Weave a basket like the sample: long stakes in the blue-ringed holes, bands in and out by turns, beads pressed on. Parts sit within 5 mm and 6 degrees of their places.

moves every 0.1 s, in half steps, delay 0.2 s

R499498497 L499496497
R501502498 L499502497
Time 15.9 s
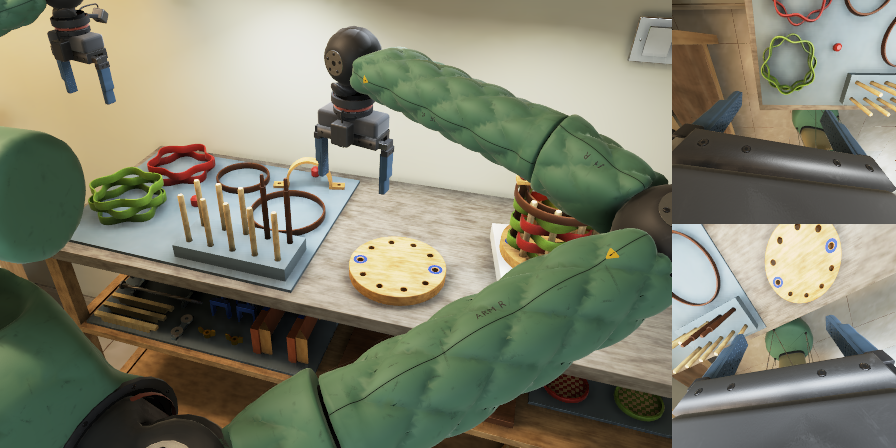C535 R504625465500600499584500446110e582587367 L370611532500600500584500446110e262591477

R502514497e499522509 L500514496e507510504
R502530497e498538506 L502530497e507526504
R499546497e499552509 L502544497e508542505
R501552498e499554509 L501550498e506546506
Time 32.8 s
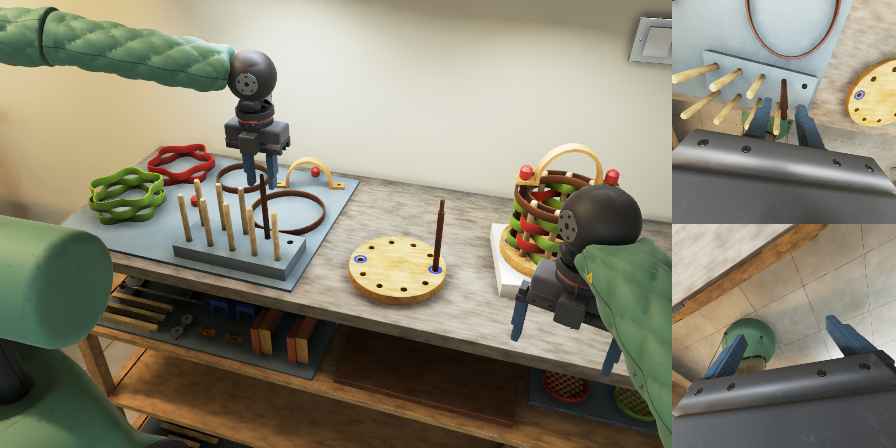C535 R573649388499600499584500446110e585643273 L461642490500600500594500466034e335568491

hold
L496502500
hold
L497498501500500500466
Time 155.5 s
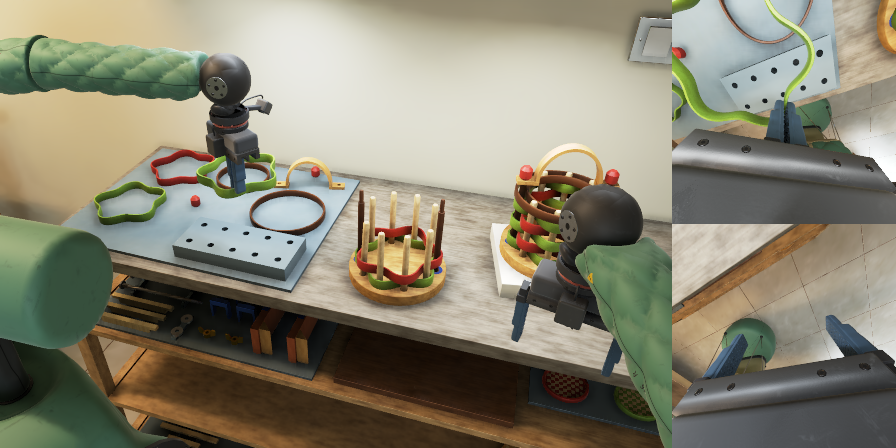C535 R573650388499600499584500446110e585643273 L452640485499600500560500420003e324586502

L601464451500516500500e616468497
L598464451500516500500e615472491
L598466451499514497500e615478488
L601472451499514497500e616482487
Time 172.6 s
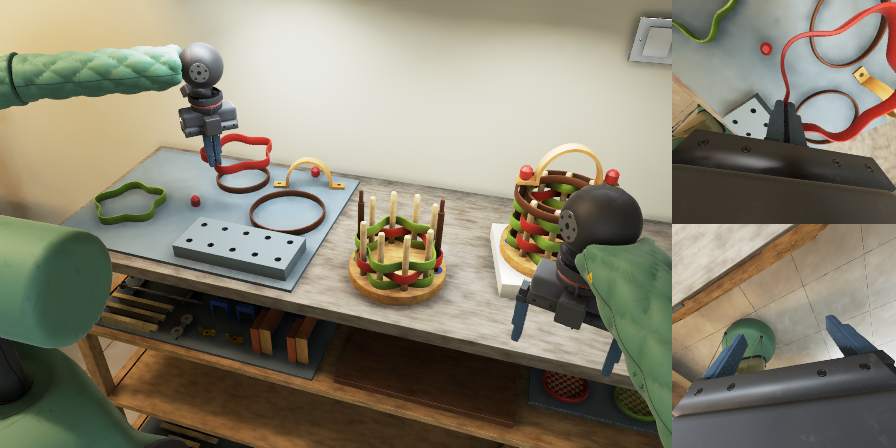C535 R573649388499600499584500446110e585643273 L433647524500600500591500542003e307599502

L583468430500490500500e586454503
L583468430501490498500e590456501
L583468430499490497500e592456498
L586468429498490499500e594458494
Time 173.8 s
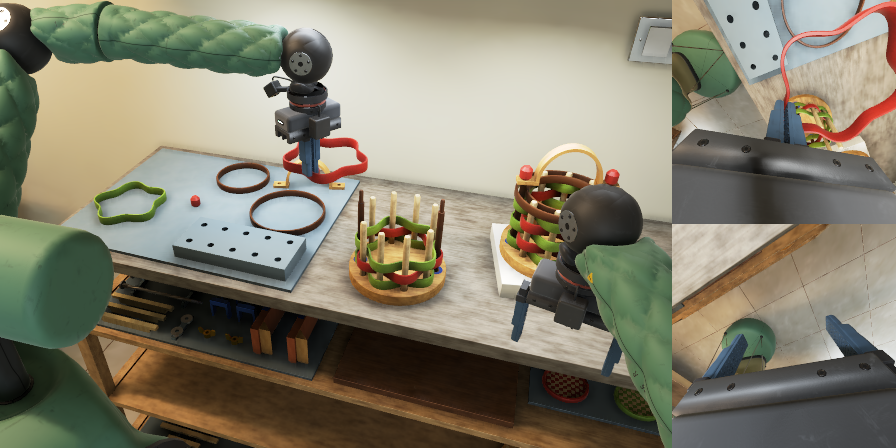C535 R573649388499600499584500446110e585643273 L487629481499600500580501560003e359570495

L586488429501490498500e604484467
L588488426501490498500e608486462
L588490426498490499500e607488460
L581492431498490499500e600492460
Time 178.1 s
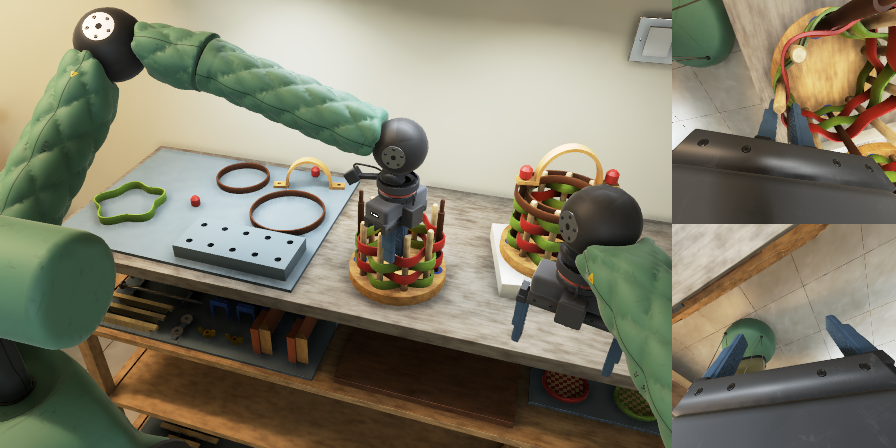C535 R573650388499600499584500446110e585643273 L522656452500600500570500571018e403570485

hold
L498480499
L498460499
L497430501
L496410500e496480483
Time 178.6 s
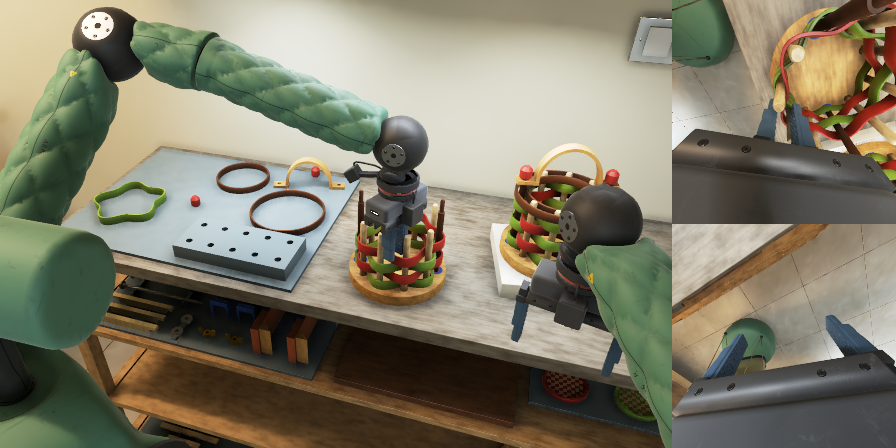C535 R573650388499600499584500446110e585643273 L522654452500600500570500571018e403569485

L487412501500502500500e491478485
L476428504500504500500e484484492
L455462514499506502500e469498511
L434486524500510500510e452506523
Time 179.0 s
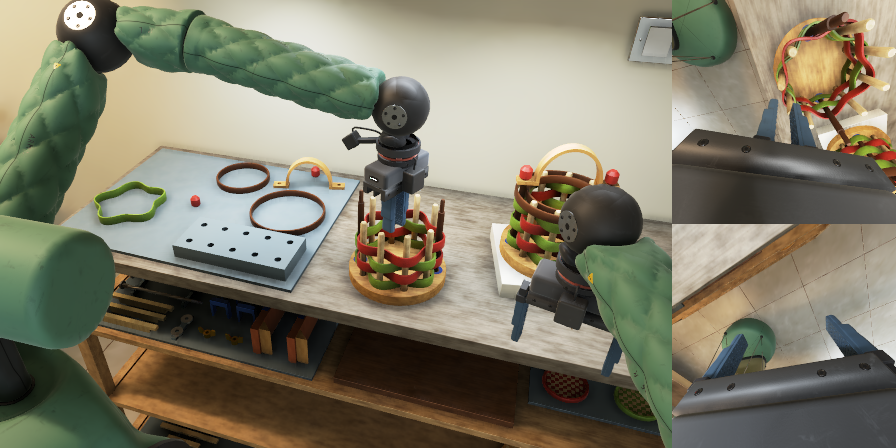C535 R573649388499600499584500446110e585643273 L521638452500600500571500570018e399565482

L413508535500512500500e431514537
L400516540500514500500e418522542
L397520545500516500500e415528543
L399522549500516500500e416530541
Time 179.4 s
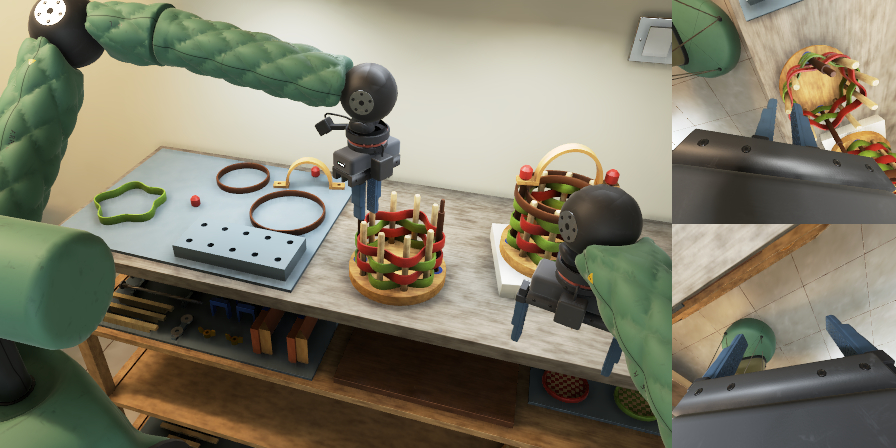C535 R573650388499600499584500446110e585643274 L507637458500600500576500565029e386564486

L403522551499516502500e416532538
L403522551499516502500
L400522555500516500500
L403520554502514501500e411540528
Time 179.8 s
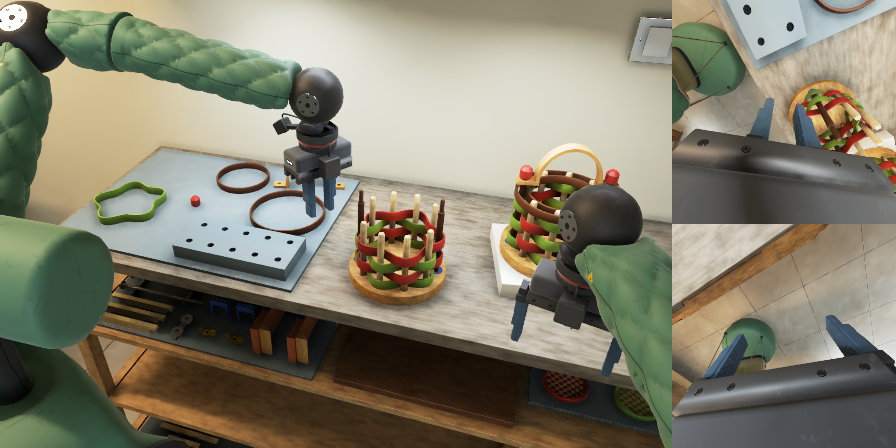C535 R573649388499600499584500446110e585643273 L487641468500600500583500556028e366569494

L403522554502514501500e415540521
L403522554500516500500e412544519
L404522557500516500500e410550518
L403522559500516500500e410552514
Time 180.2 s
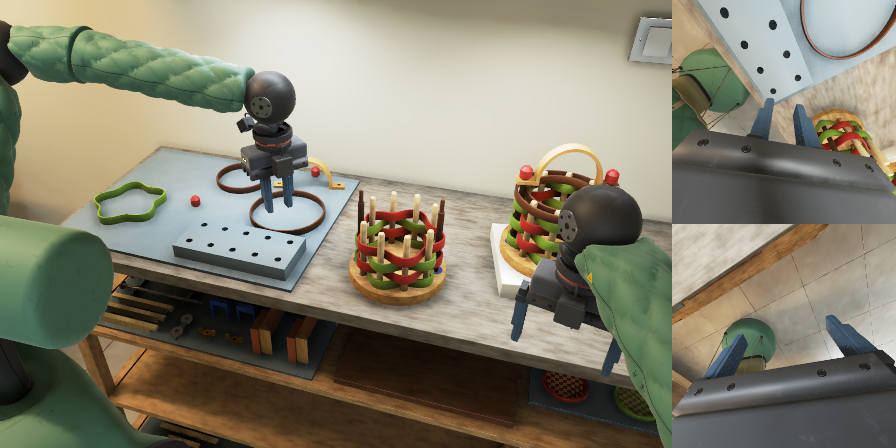C535 R573649388499600499584500446110e585643273 L467647480500600500588500547028e345577500

L404522557499516502500e411554509
L404520557499516502500e411554505
L405520555502514501500e413556501
L404522557502514501500e411558497
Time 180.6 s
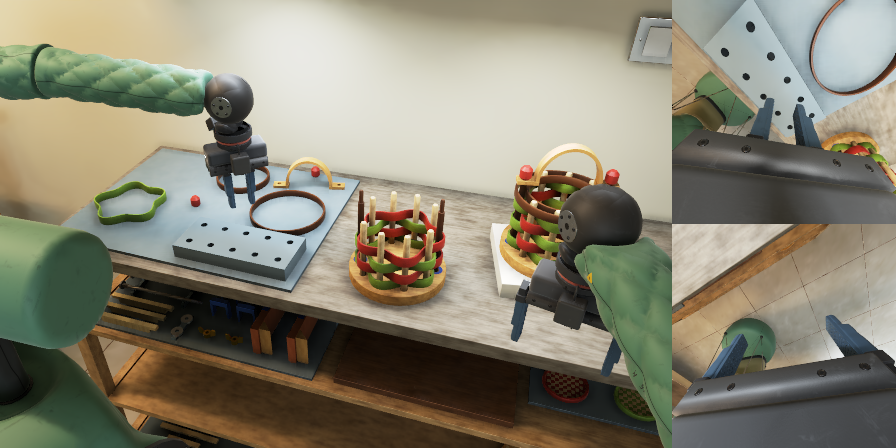C535 R573649388499600499584500446110e585643273 L447651492500600499593500536028e324587502

L405524555500516500500e416560493
L403522559500516500500e415560488
L405520558502516501500e422558485
L404522557502516501500e424560482
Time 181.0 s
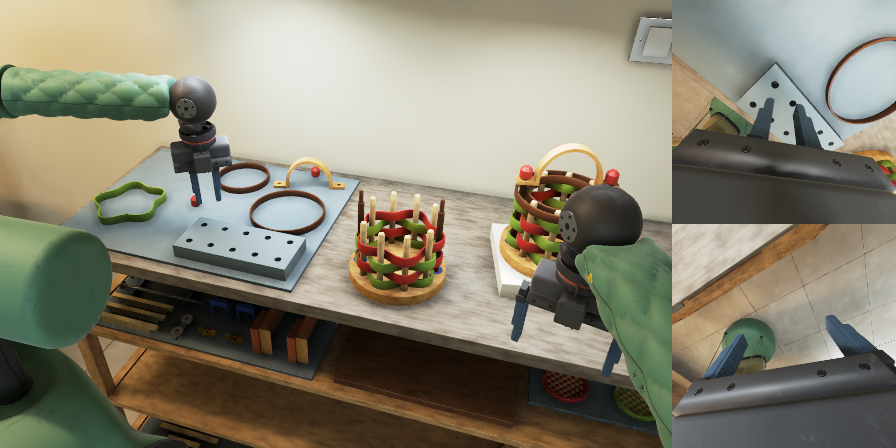C535 R573649388499600499584500446110e585643273 L428657504500600500597500525028e304600501

L405522555500514500500e428562479
L405522555500514500500e430562476
L405522555500516500500e434562474
L411522550502514501500e444552473
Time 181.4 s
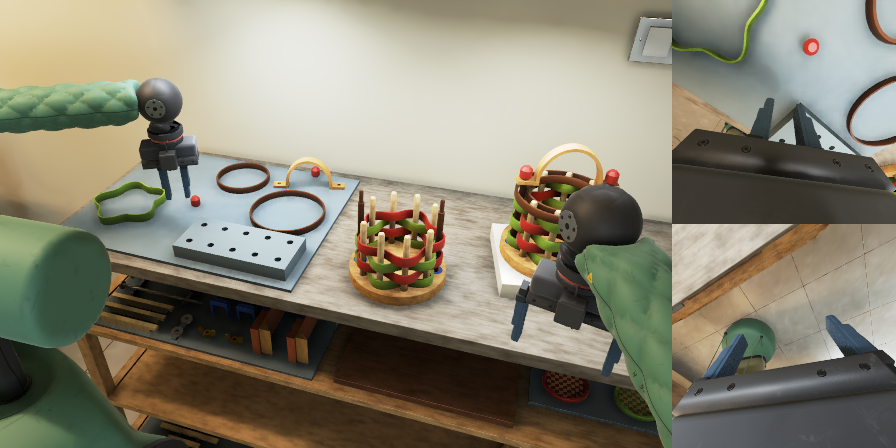C535 R573649388499600499584500446110e585643273 L408661516500600500599500515028e286612496

L430524538502510501500
L457524522501508503500
L479520510499504502500
L493514503
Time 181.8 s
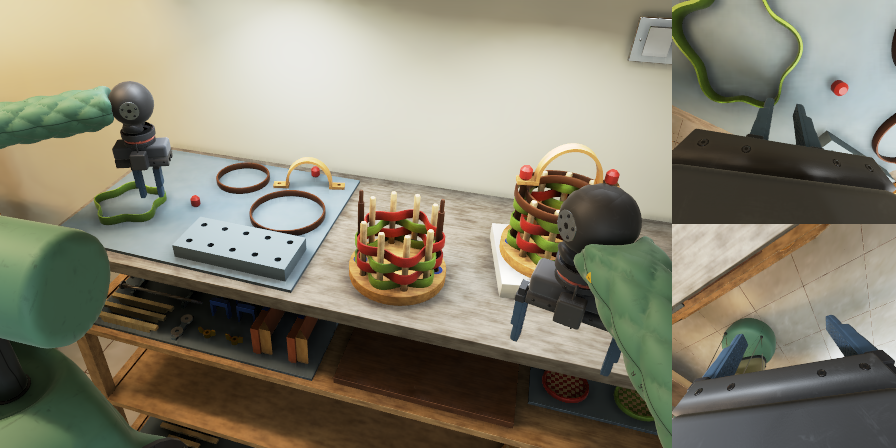C535 R573649388499600499584500446110e585643273 L392667525500600500600500506028e272624490

L498506499
hold
hold
hold
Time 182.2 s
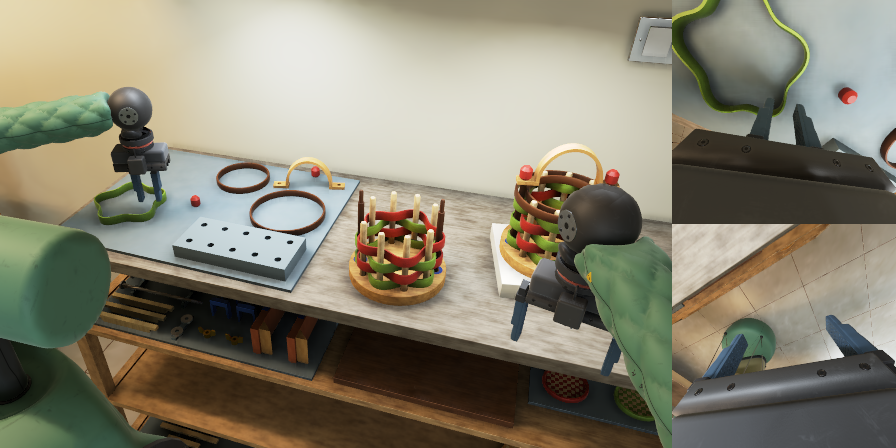C535 R573649388499600499584500446110e585643273 L391670526500600500600500504028e271627490

hold
hold
L501498498
hold
L501498498
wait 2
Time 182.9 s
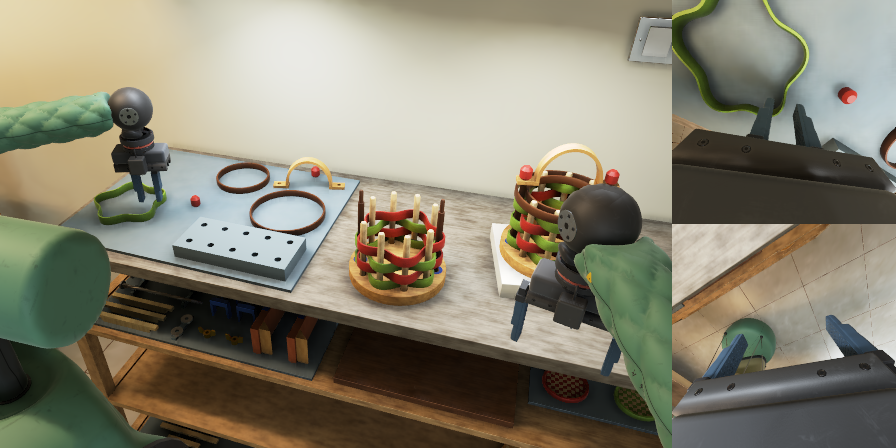C535 R573649388499600499584500446110e585643273 L391670526500600500600500505028e271627490

L497510498
L498522496
L498528496
L498526499
L498516499
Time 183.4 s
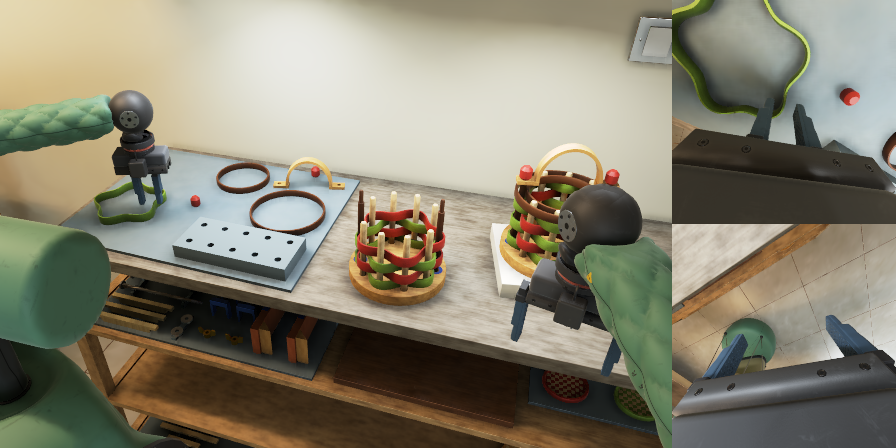C535 R573649388499600499584500446110e585643273 L391672526500600500600500505028e271628490

hold
hold
L500496500500500500472
L500498500
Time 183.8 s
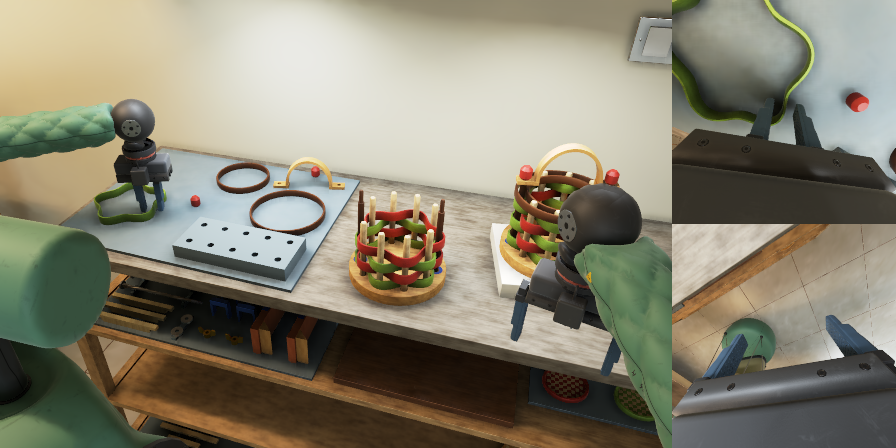C535 R573649388499600499584500446110e585643273 L391676526500600500600500505028e271629490

hold
hold
hold
hold
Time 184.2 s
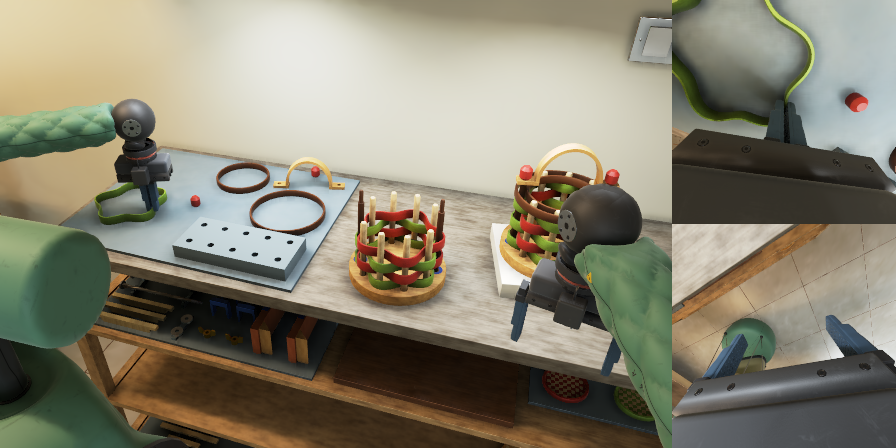C535 R573649388499600499584500446110e585643273 L391676526499600500600501505004e271629490

L498480499
L502464497
L518452488501506498500e521470509
L537450476502512501500e532456516
L563450462502518501500e554446528
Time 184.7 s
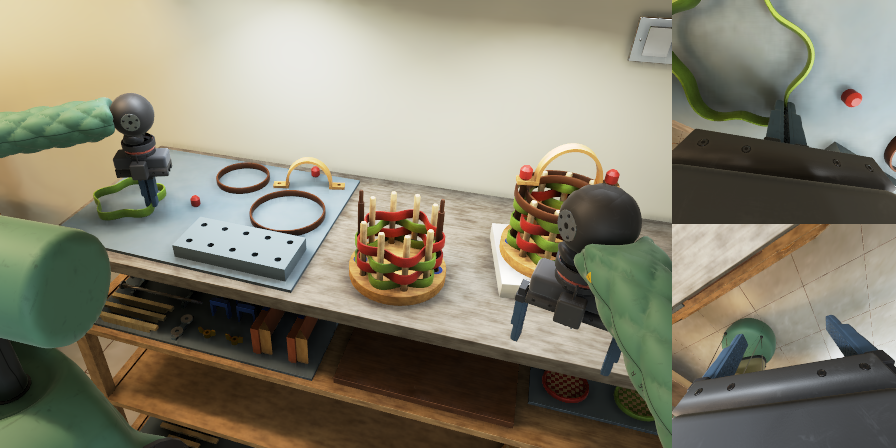C535 R573649388499600499584500446110e585643273 L392672525500600499600500504003e271628490

L584454452500524500500e573440535
L598456444500528500500e585434538
L598458444500530500500e589434536
L592458445498528499500e589440531
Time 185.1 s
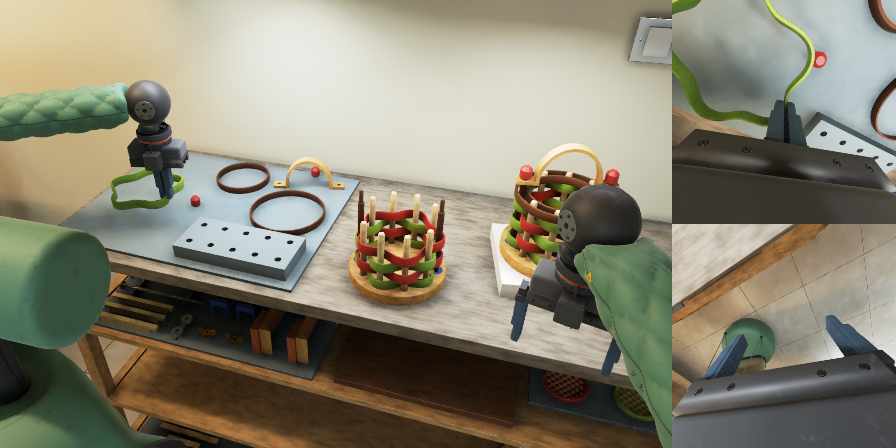C535 R573649388499600499584500446110e585643273 L406662517499600500599501490003e280618494

L593458444498528499500e590442530
L592458445499528497500e595446526
L595458445501530498500e599446524
L595458445500530500500e603450521
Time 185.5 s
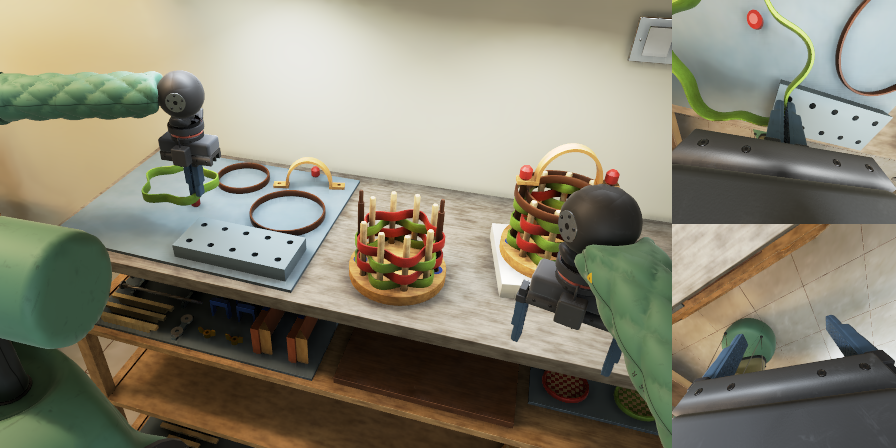C535 R573649388499600499584500446110e585643273 L426654506499600500595501470003e298605500

L595458445500528500500e605454518
L592460445498526499500e604458512
L592458445499528497500e606460509
L592458445501530498500e608462506
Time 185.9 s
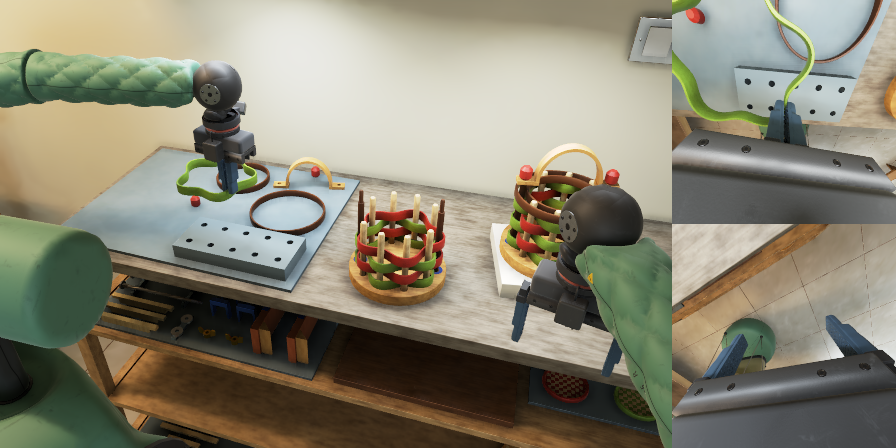C535 R573650388499600499584500446110e585643273 L446646495499600500587501451003e318594504

L593456444500530500500e610466502
L592458445500528500500e610470499
L594458446498528499500e612474496
L592458445499528497500e612476492
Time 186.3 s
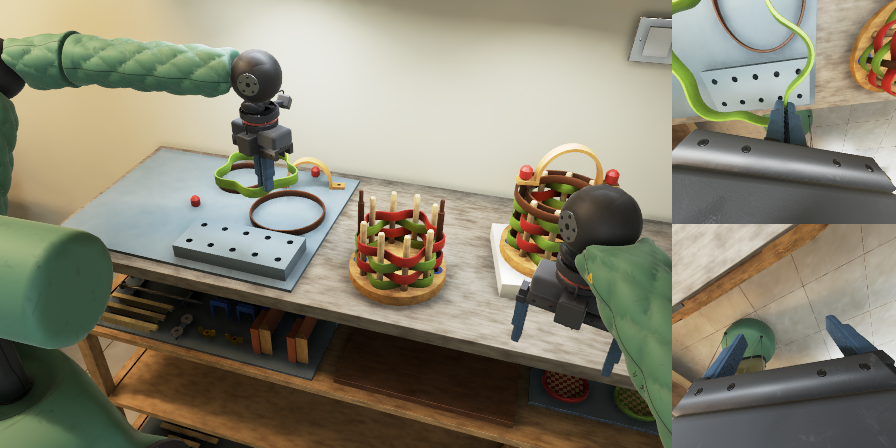C535 R573650388499600499584500446110e585643273 L466638483499600500575501434003e339585504

L592462445501528498500e614482490
L595468445501528498500e616486487
L596476443500530500500e620492484
L599484443500530500500e620496480
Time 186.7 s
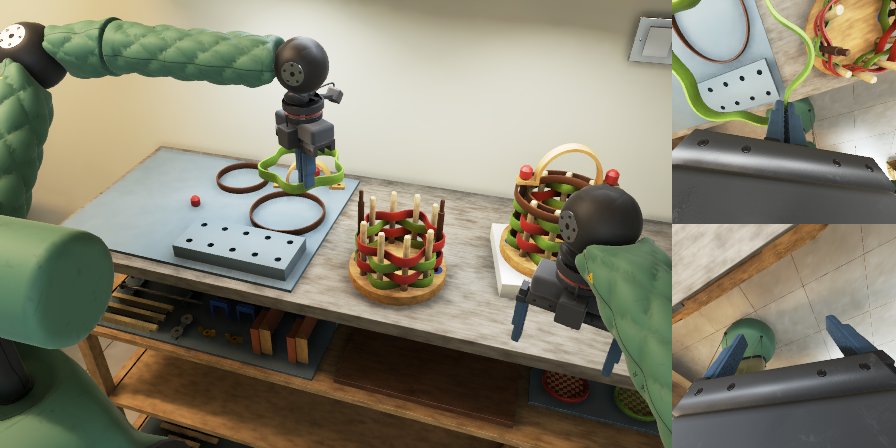C535 R573649388499600499584500446110e585643273 L486630472499600500560501420003e360579502

L600488441501530498500e621502478
L599490443499530497500e618506476
L592490445499528497500e614508474
L570500457500522500500e591512478
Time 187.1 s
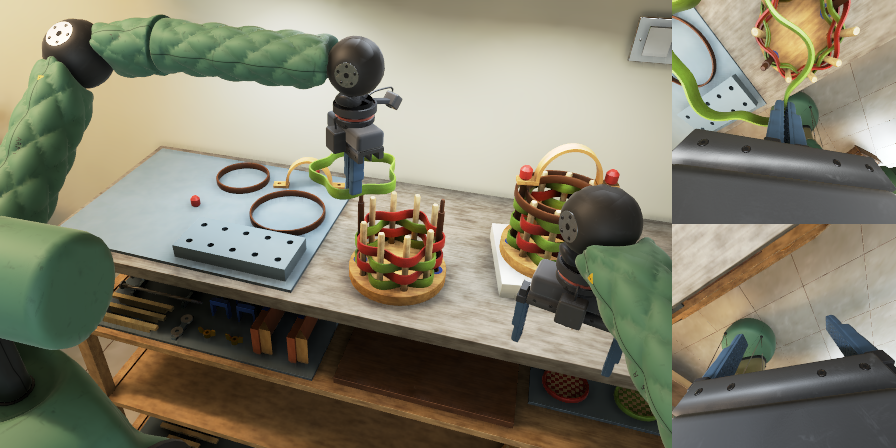C535 R573650388499600499584500446110e585643273 L507627460499600500542501409003e383577498

L548510469500516500500e569516485
L523512486
L505510496
L496506500
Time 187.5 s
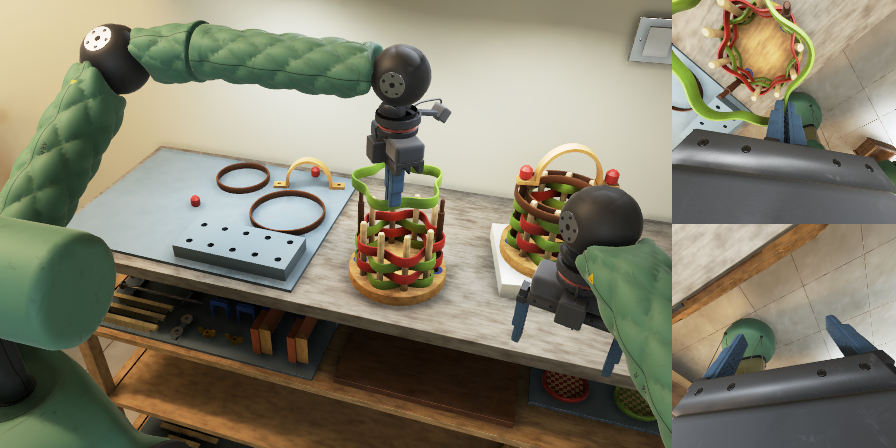C535 R573650388499600499584500446110e585643274 L521628452499600500528500404003e400578493

hold
hold
hold
hold
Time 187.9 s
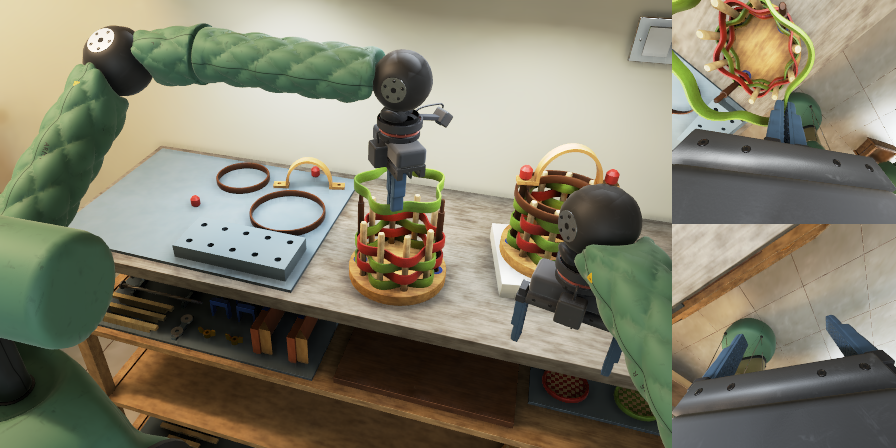C535 R573649388499600499584500446110e585643273 L521630452500600500528500404003e401579493

hold
L494496501
hold
L494496501
L496498500
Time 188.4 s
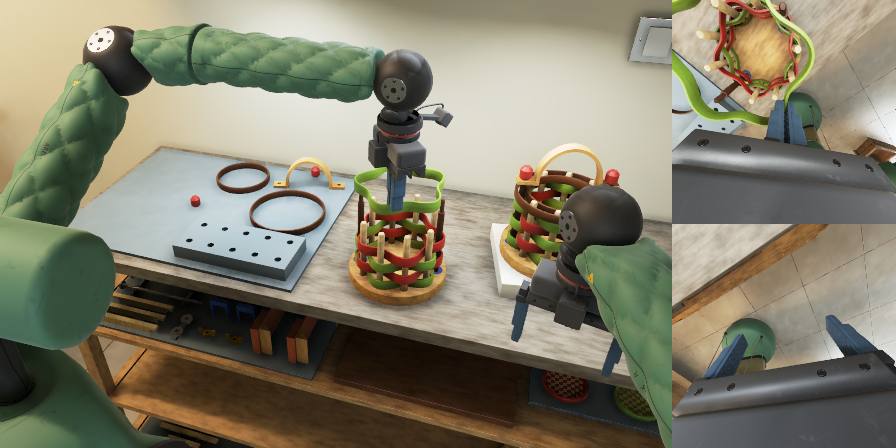C535 R573649388499600499584500446110e585643273 L521630452500600500528500404003e401579493

hold
hold
L498504499
L498512499
L500522500
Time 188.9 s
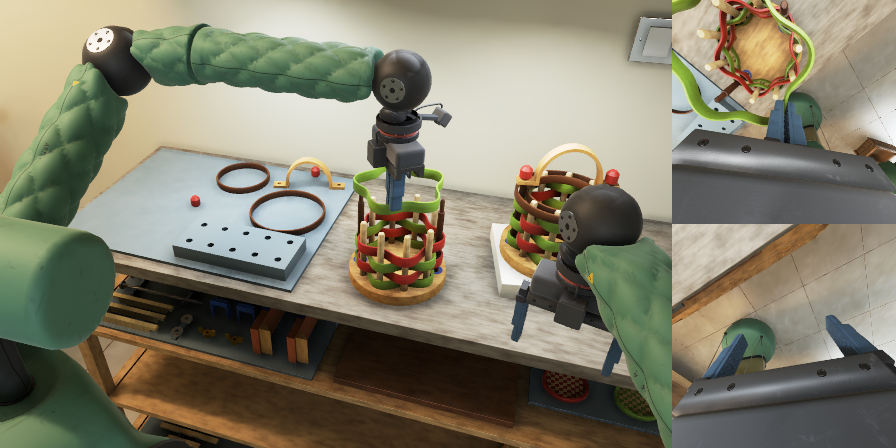C535 R573649388499600499584500446110e585643273 L521630452500600500528500404003e401579494

L500526500501502498500
L501530498
L499528497e514514504
L498530499e515514503
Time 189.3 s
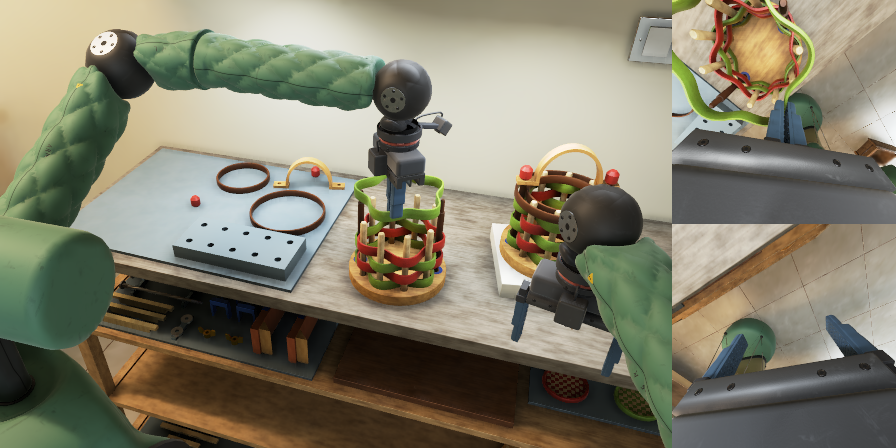C535 R573650388499600499584500446110e585643273 L521634452500600500528500404003e402581495

L496528500
L496526500
L497516501
L498508499
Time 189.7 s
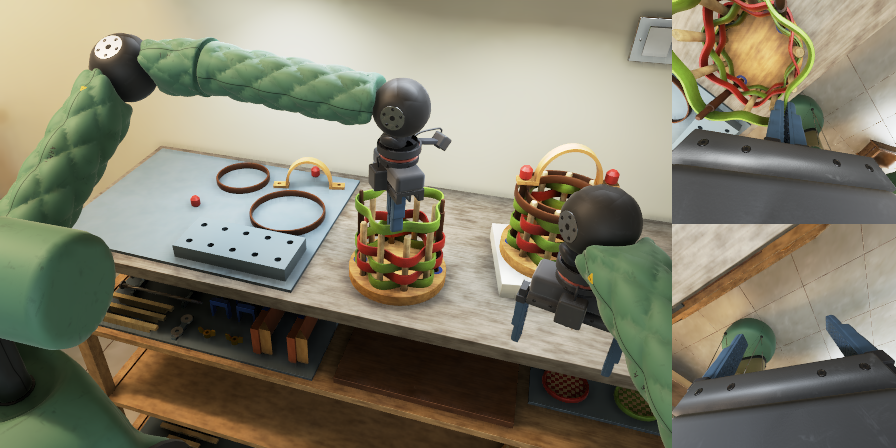C535 R573650388499600499584500446110e585643273 L521641452500600500527500404003e402583496

hold
hold
hold
hold
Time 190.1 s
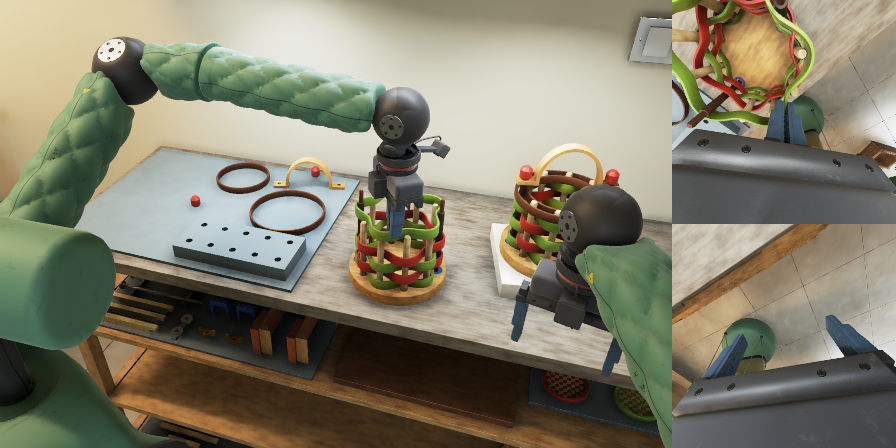C535 R573649388499600499584500446110e585643273 L521644452500600500528500404003e403585497

L496504500
L496512500
L497524501
L498532499
L498528499e515514503
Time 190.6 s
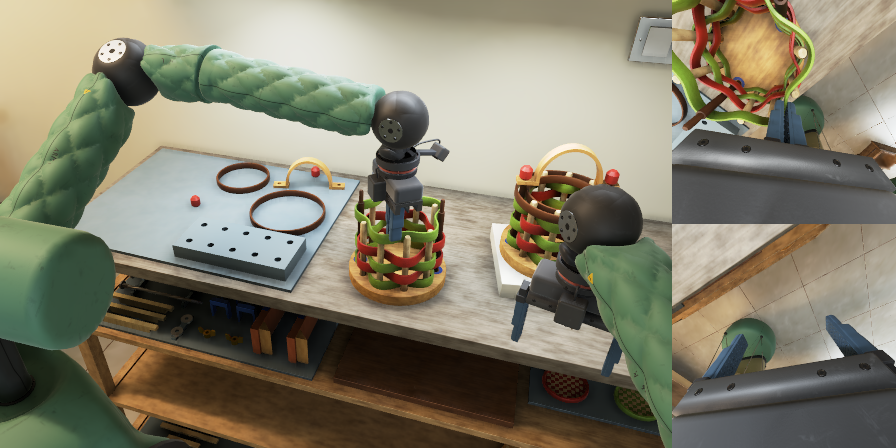C535 R573649388499600499584500446110e585643273 L521646452500600500527500404003e403585497

L497518501500500500515
L496506500
hold
L498498499
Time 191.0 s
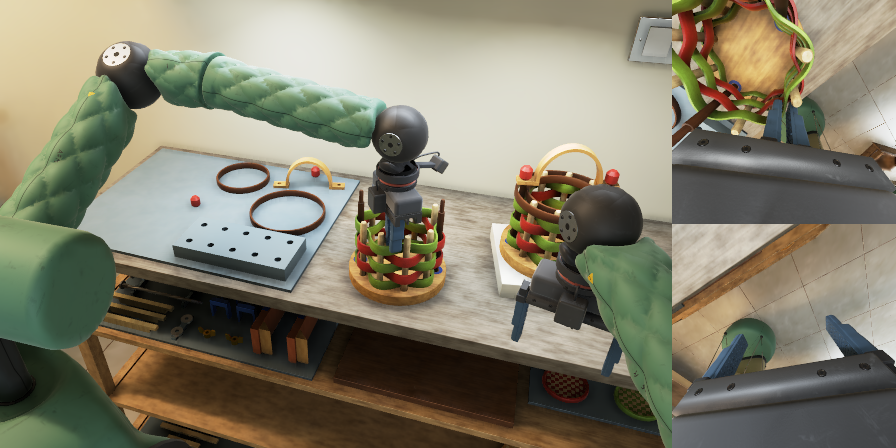C535 R573650388499600499584500446110e585643274 L521651452500600500528500404018e403587498

hold
hold
hold
hold
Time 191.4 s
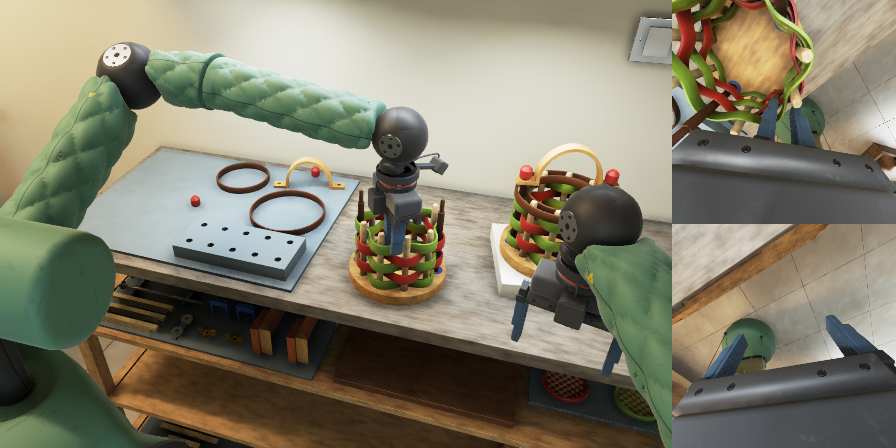C535 R573649388499600499584500446110e585643273 L521652452500600500528500404018e403587498

hold
L497480498
L496462500
L494442501500498500500
L489432502500496500500e496478488
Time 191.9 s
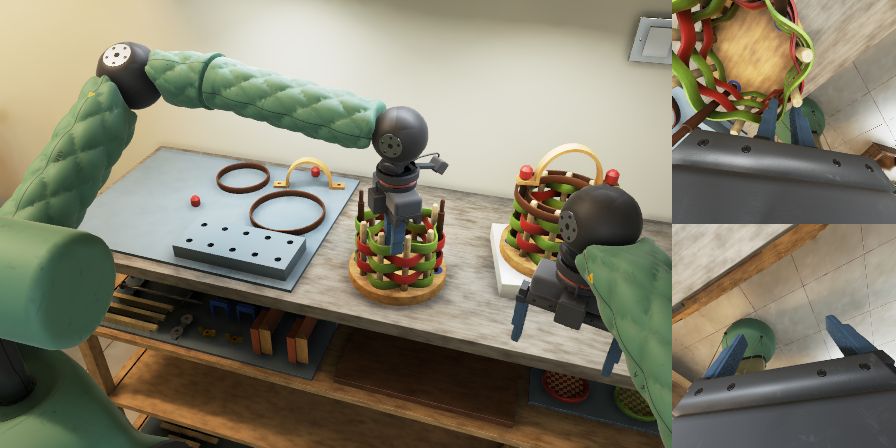C535 R573650388499600499584500446110e585643273 L521650452500600500528500404018e403587498

L473440509500492500500e480478494
L450460518500486500510e461484506
L428486537500478500500e438496519
L414500556500470500500e419502526
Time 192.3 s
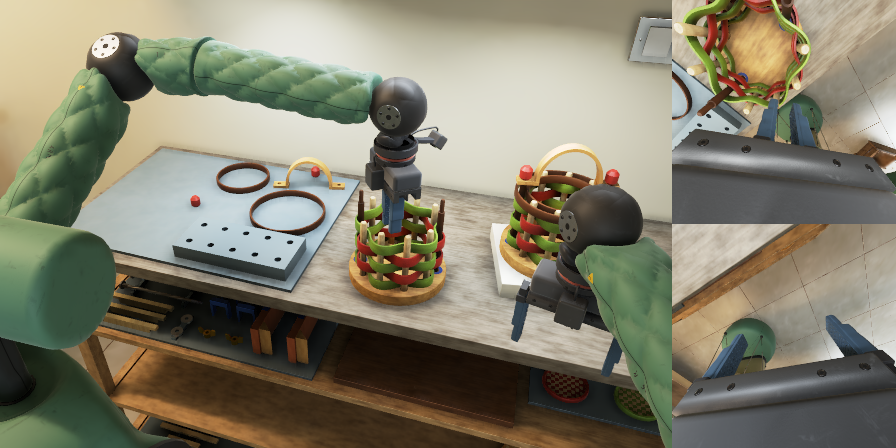C535 R573649388499600499584500446110e585643274 L519639453500600500530500405018e400582496

L415510573500468500500e418510528
L425514583500468500500e425516528
L439524591500468500500e436522525
L449536593500470500500e448530526
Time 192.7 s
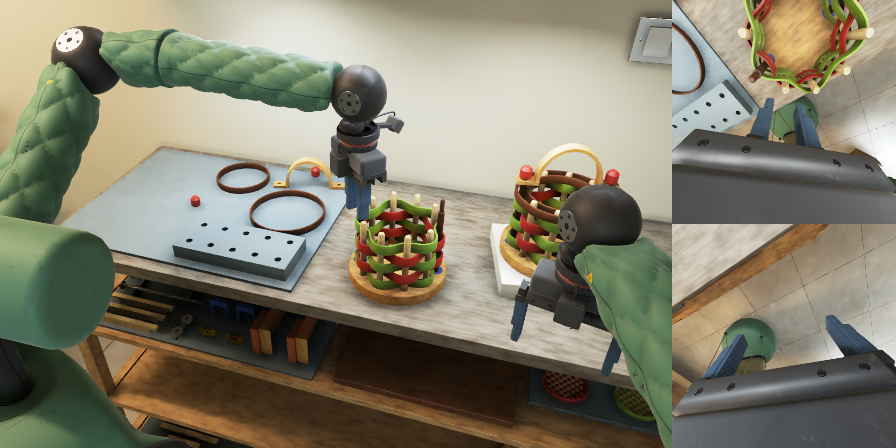C535 R573649388499600499584500446110e585643274 L504638464500600500547500412028e383581501

L460542595500470500500e459532523
L464546596500470500500e466532523
L469554592500472500500e476536523
L473562590502474501500e483540522
